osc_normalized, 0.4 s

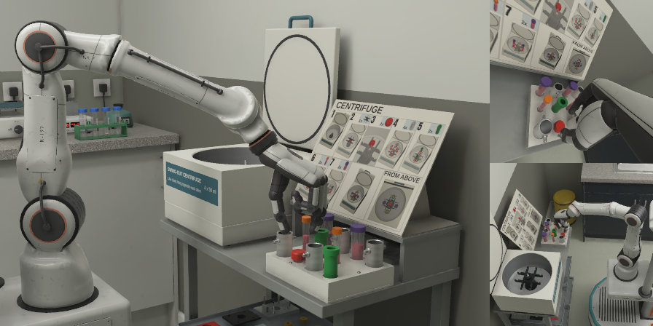R 524 -250 127, 0 1 -100, 80 -60 -1, 23, tips 21 36 177, 22 98 178, 9 62 105, -14 57 94, -31 56 85. Base. Camera -341 -1316 531, 55 81 -19, 83 -56 0

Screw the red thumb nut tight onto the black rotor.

[-0.003, 0.002, -0.063, 0.000, 0.000, 0.000, 0.66, 0.000, 0.000, 0.000, 0.000, 0.000, 0.000, 0.000, 0.000, 0.000, 0.000, 0.000, 0.000, 0.000, 0.000, 0.000, 0.000, 0.000, 0.000]
